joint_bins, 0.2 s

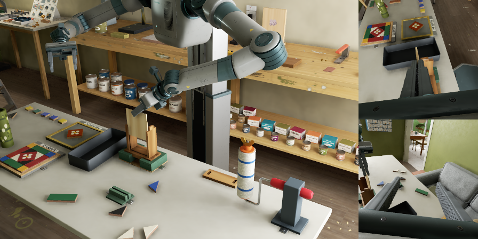R joints 51 53 -63 116 -80 25 -34, 592 -64 377, 32 90 -29, 94 -33 0, 83. L joints 43 79 -76 128 94 -26 139, 428 231 231, 24 -73 -64, -95 -32 0, 2. Torso joints 888. Base. Camera 1082 1498 880, -51 -74 -44, -82 57 -3

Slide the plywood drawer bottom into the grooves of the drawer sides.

128 128 128 128 127 128 129 164 121 123 125 120 129 134 118 0 128 128 128 128
